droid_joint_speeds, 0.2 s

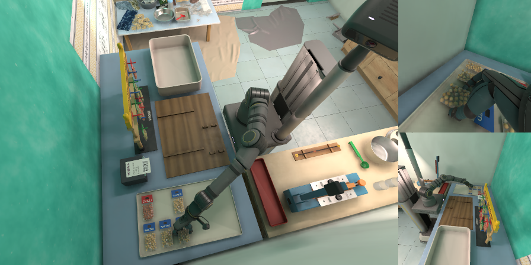R joints -69 75 -48 55 57 20 35, 535 497 17, 4 49 -87, 100 -3 3, 32, tips 14 6 104, 12 65 105, 5 37 58. Torso joints 463. Base. Camera 489 485 1001, -13 -42 -90, -97 23 3

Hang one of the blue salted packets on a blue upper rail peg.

[-0.17, -0.39, 0.00, 0.53, -0.14, -0.17, -0.40, 0.78, 0.000, 0.000, 0.000, 0.000, 0.000, 0.000, 0.000, 0.000, 0.000, 0.000, 0.000, 0.000, 0.00]
